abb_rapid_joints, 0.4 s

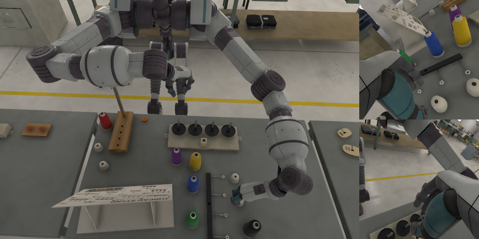R joints 124 28 -80 111 125 -74 -47, 502 101 1114, -1 0 -100, -64 77 1, 33, tips 21 31 153, 34 85 155, 9 84 155. L joints 98 41 -59 48 104 -84 -80, 880 402 871, 0 -1 -100, -17 99 -1, 47, tips 21 -24 153, 34 -92 155, 9 -92 155. Torso joints 413. Base. Camera 1183 134 1850, -58 -2 -81, -5 100 0
T_ROB_R: MoveAbsJ [123.6,27.6,-79.8,110.8,125.2,-74.1,-46.9], vmax, fine, tool0;
T_ROB_R: g_MoveTo 32.9;
T_ROB_R: Set_thumb [20.9,31.4,153.0];
T_ROB_R: Set_index [34.2,84.7,154.6];
T_ROB_R: Set_middle [8.8,84.5,154.8];
T_ROB_L: MoveAbsJ [98.1,41.2,-58.9,47.8,103.9,-84.3,-79.8], vmax, fine, tool0;
T_ROB_L: g_MoveTo 46.8;
T_ROB_L: Set_thumb [21.3,-24.5,152.9];
T_ROB_L: Set_index [33.8,-91.7,154.6];
T_ROB_L: Set_middle [9.1,-91.8,154.8];
Set_torso [412.9];
Set_base [0.0,0.0,0.0];

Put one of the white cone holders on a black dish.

T_ROB_R: g_MoveTo 32.8;
T_ROB_R: Set_thumb [21.1,31.1,153.0];
T_ROB_R: Set_index [34.2,84.0,154.6];
T_ROB_R: Set_middle [8.8,84.7,154.8];
T_ROB_L: MoveAbsJ [96.7,41.7,-58.5,49.0,103.8,-82.9,-79.6], vmax, fine, tool0;
T_ROB_L: g_MoveTo 47.0;
T_ROB_L: Set_thumb [21.4,-24.2,152.9];
Set_base [0.0,0.1,0.0];
